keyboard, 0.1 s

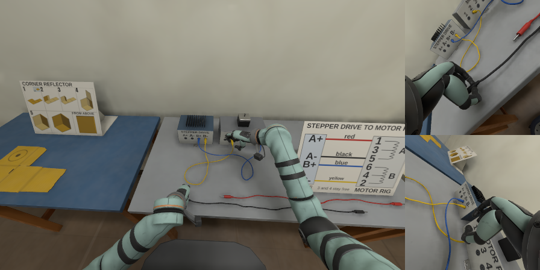R 133 482 414, -22 96 20, -72 -30 62, 14, tips 14 21 91, 14 58 92, 5 37 62. L -66 574 206, 0 100 0, -11 0 -99, 2, tips 15 -28 90, 16 -47 91, 5 -37 55. Base. Camera 599, 0 71 70, 100 0 0

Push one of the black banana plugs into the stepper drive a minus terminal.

L> a16 r4 w4 e4 x2
